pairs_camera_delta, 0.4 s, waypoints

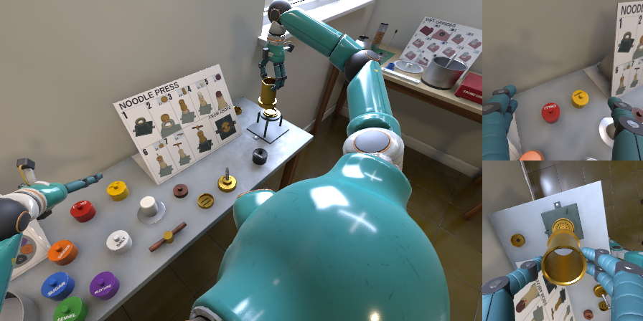R 109 -294 902, -4 68 73, 56 62 -55, 50, tips 0 -33 145, 12 33 146, -12 34 146. L -440 57 596, -26 -16 95, 96 -18 23, 126, tips 0 75 145, 12 -74 147, -12 -74 147. Base. Camera 691, 5 -68 -73

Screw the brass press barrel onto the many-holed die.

R: position x=+13 y=+8 z=+21 rotation rx=+0.1 ry=+0.1 rz=+0.0 grip=-15 thumb thumb_x=+0 thumb_y=+35 thumb_z=-14 index index_x=+0 index_y=-28 index_z=-8 middle middle_x=+0 middle_y=-29 middle_z=-8 | L: position x=+0 y=+0 z=+0
